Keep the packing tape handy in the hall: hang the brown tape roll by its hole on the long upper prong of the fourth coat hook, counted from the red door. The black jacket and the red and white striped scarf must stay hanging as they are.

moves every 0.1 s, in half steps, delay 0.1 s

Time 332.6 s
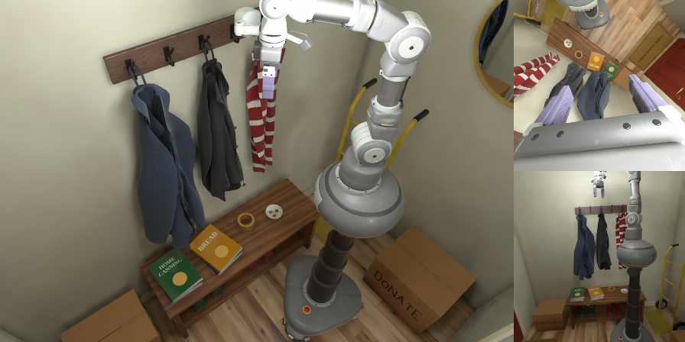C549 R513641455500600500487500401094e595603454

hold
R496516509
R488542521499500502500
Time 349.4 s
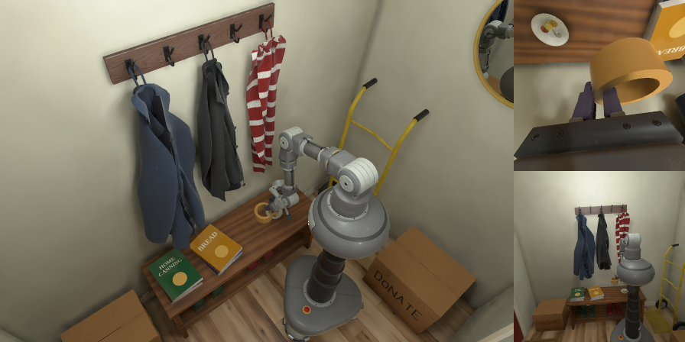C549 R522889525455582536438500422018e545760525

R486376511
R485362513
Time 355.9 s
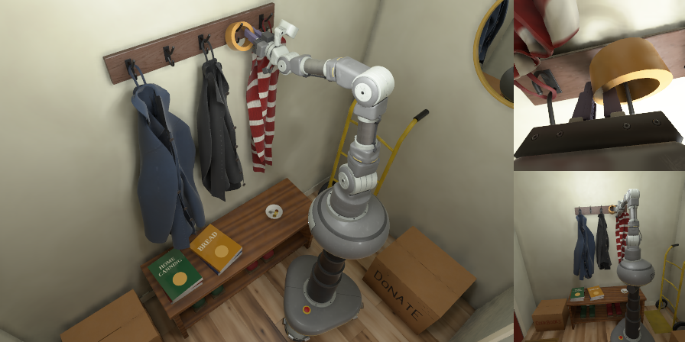C549 R496660571436489576424499435017e590647466

R501500498500500500519
hold
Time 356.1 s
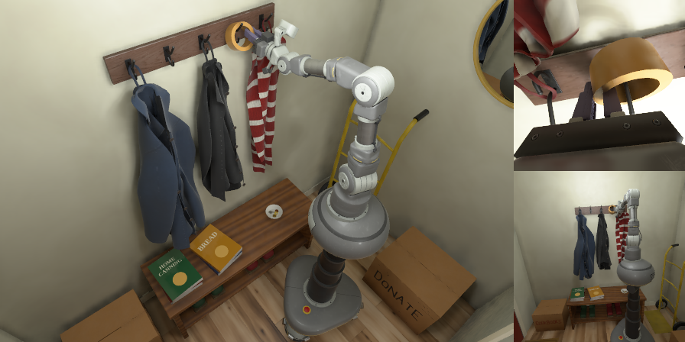C549 R496660571436489576424499435017e590647466

hold
hold
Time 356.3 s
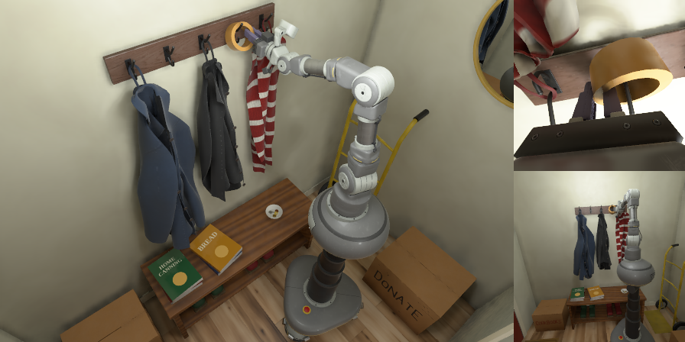C549 R496660571436489576423499436017e590647466

hold
hold
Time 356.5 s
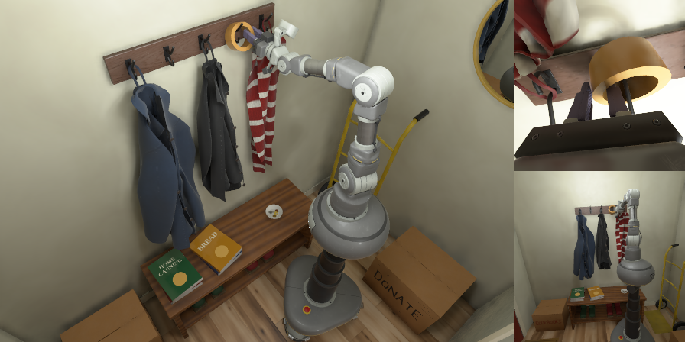C549 R496660571436489576424499436036e590647466

hold
hold
R505500494
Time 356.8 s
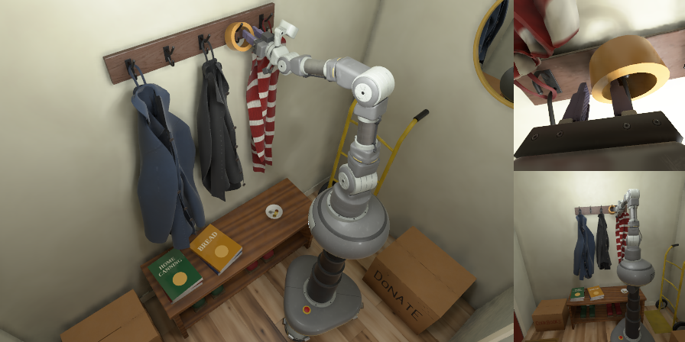C549 R496660571436489576424499435036e590647466

R515502483
R529504468
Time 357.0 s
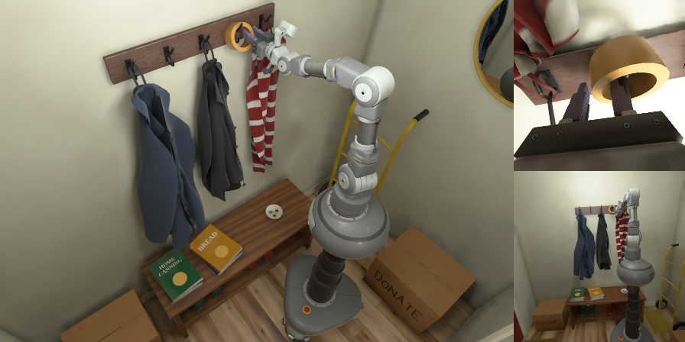C549 R496661570436489576424500435036e590647465

R542504451
R553508437500500500511
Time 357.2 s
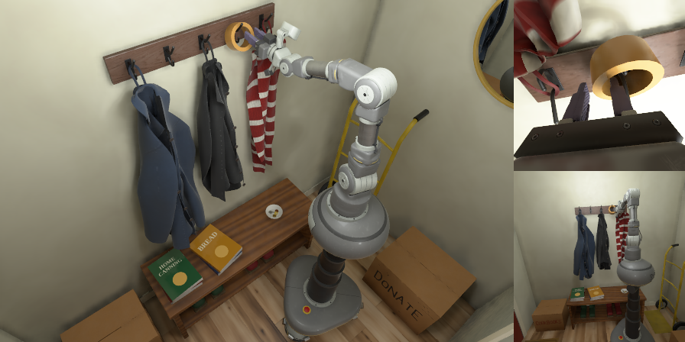C549 R499661566436488576424499435036e592647461

R563510426
R569512418500500500540e534502394
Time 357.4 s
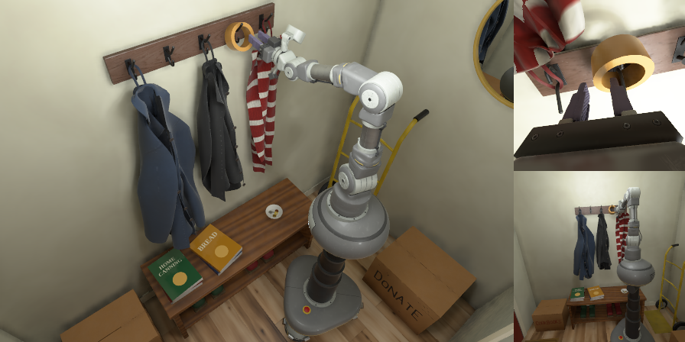C549 R503662562436488576424499435036e593646458

R572512417500500500540e535508392
R565512423500500500533e534512399
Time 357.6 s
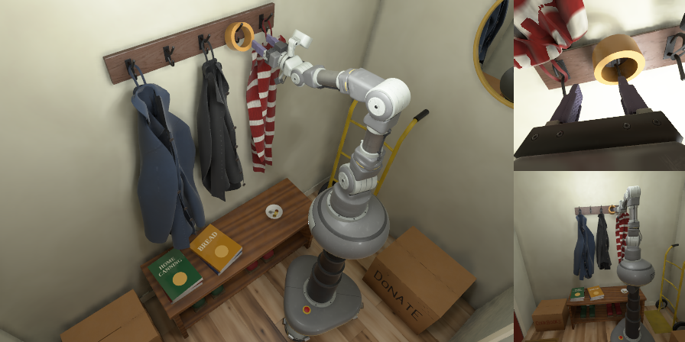C549 R509663556436488576424499435072e596646450

R558510433e533514414
R542508451e526514437
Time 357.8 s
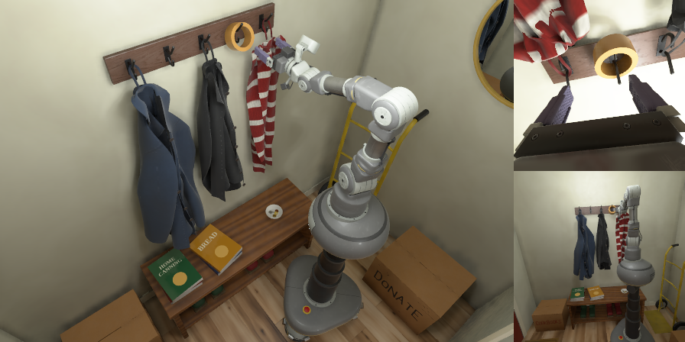C549 R514664549436488576424499435094e599647441

R525504472
hold
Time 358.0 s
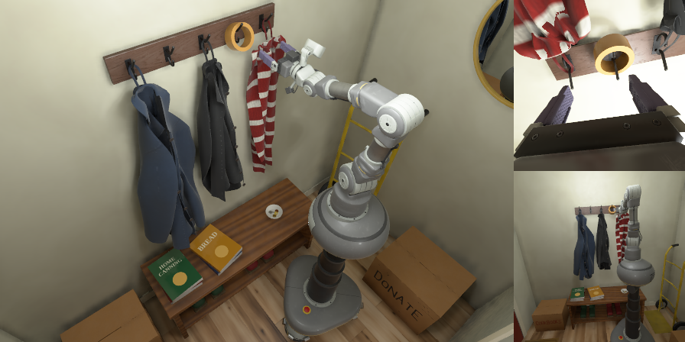C549 R518664545436488576424499435094e601648434

hold
hold
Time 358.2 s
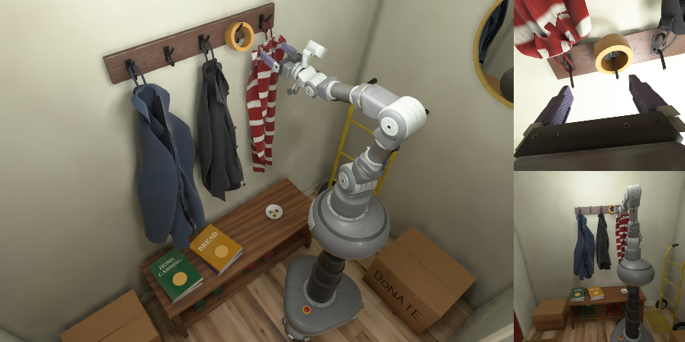C549 R518664544436488576424499435094e602649433

hold
hold
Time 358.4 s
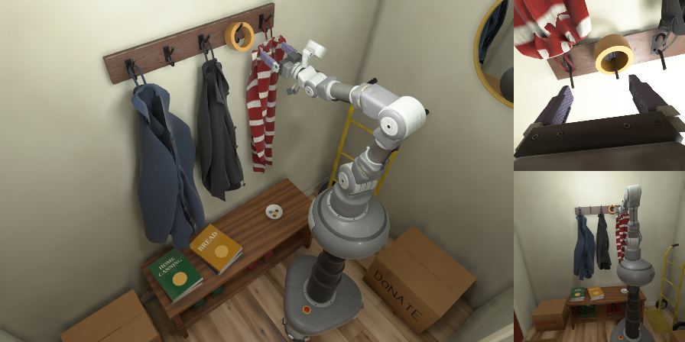C549 R518664544436488576424499435094e602649433

hold
hold
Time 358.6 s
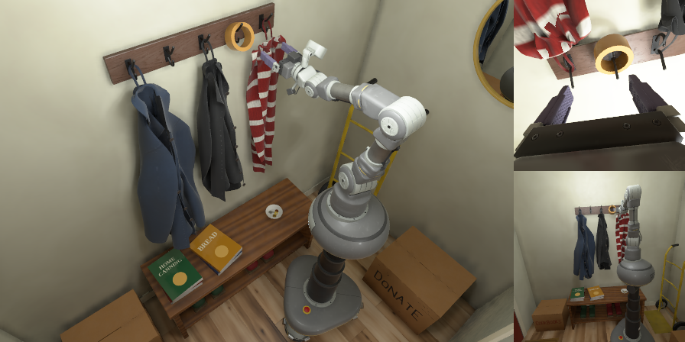C549 R518664544436488576424499435094e602649433

hold
hold
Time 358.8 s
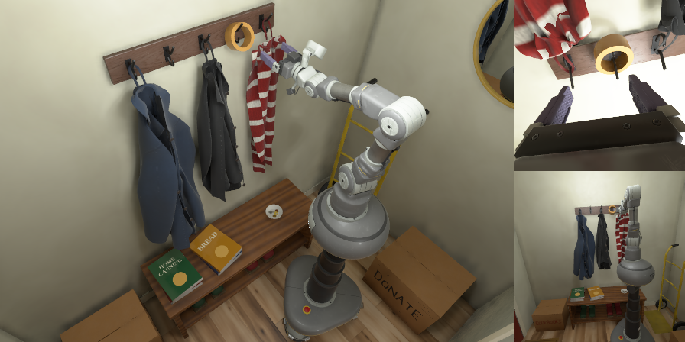C549 R518664544436488576424499435094e602649433

hold
hold
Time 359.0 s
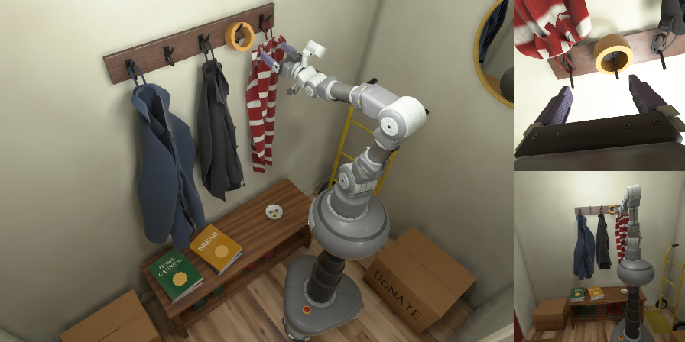C549 R518664544436488576424499435094e602649433

done
